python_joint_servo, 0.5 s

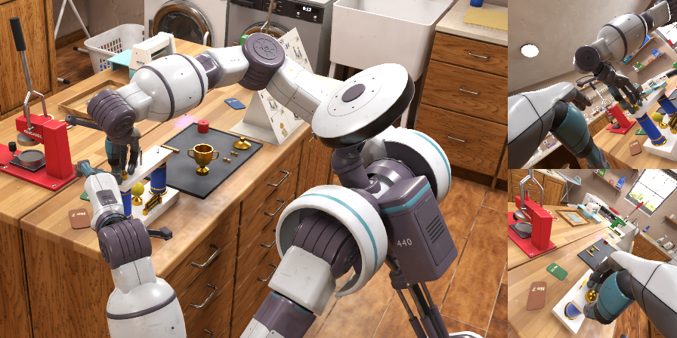R joints 154 -10 -99 76 100 -115 146, 667 242 176, 1 1 -100, 39 -92 0, 33, tips 21 31 153, 34 85 155, 9 85 154. L joints 39 45 47 134 85 -67 -5, 565 430 222, 69 -31 -66, -60 28 -75, 119, tips 21 14 152, 30 -130 154, 6 -130 154. Torso joints 283. Base. Camera -403 1302 1081, 47 -73 -51, -81 -58 8
right.servo_j([2.691, -0.173, -1.727, 1.334, 1.745, -2.011, 2.551])
right.gripper.move(0.033)
right.move_thumb(0.021, 0.031, 0.153)
right.move_index(0.034, 0.085, 0.155)
right.move_middle(0.009, 0.085, 0.154)
left.servo_j([0.673, 0.794, 0.828, 2.332, 1.487, -1.165, -0.090])
left.gripper.move(0.119)
left.move_thumb(0.021, 0.014, 0.152)
left.move_index(0.030, -0.130, 0.154)
left.move_middle(0.006, -0.130, 0.154)
torso.move(0.283)
base.move(0.000, 0.000, 0.000)

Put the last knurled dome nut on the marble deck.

right.servo_j([2.770, -0.096, -1.720, 1.364, 1.725, -1.985, 2.369])
right.gripper.move(0.021)
right.move_thumb(0.022, 0.038, 0.152)
right.move_index(0.033, 0.081, 0.154)
right.move_middle(0.009, 0.082, 0.154)
left.servo_j([0.674, 0.795, 0.824, 2.332, 1.484, -1.163, -0.089])
